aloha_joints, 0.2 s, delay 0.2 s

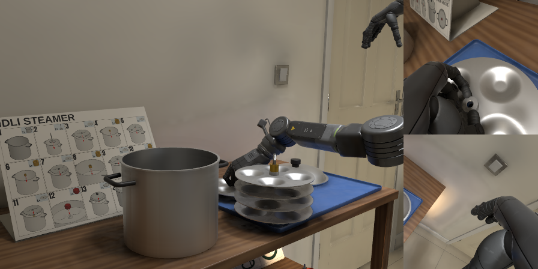R joints 116 4 -61 81 72 -115 70, 436 42 459, 0 0 -100, 100 0 0, 96, tips 15 -12 123, 21 106 124, 4 106 125, -13 107 122, -28 104 102. L joints 52 55 -51 69 33 -64 93, 595 538 24, 32 -12 -94, -34 -94 1, 9, tips 18 -30 106, 19 -63 108, 7 -43 68, -9 -40 61, -21 -40 55. Torso joints 316. Base. Camera -234 1372 403, 76 -63 -18, -64 -77 0
[0.912, 0.960, -0.891, 1.201, 0.571, -1.118, 1.626, 0.09, 0.018, -0.030, 0.106, 0.019, -0.063, 0.108, 0.007, -0.043, 0.068, -0.009, -0.040, 0.061, -0.021, -0.040, 0.055, 2.022, 0.074, -1.066, 1.419, 1.253, -2.006, 1.219, 1.00, 0.015, -0.012, 0.123, 0.021, 0.106, 0.124, 0.004, 0.106, 0.125, -0.013, 0.107, 0.122, -0.028, 0.104, 0.102, 0.316, 0.000, 0.000, 0.000]

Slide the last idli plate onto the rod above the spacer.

[1.030, 1.021, -0.855, 1.298, 0.648, -1.265, 1.520, 0.00, 0.019, -0.047, 0.098, 0.021, -0.048, 0.099, 0.007, -0.043, 0.063, -0.010, -0.041, 0.057, -0.021, -0.041, 0.052, 2.019, 0.076, -1.066, 1.425, 1.253, -2.006, 1.221, 1.00, 0.015, -0.012, 0.123, 0.021, 0.106, 0.124, 0.004, 0.106, 0.125, -0.013, 0.107, 0.122, -0.028, 0.104, 0.102, 0.317, 0.000, 0.000, 0.000]
